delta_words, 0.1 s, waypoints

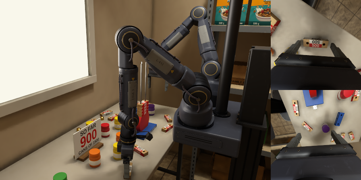R 148 405 1349, 0 100 0, -85 0 52, 107. L -23 596 801, 0 100 0, -7 0 -100, 107. Base. Camera 626, 0 30 95, 100 -1 0

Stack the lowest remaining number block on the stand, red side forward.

R right 1 away 1 ccw 1 L down 13 away 1 tipaway 0 B500500500
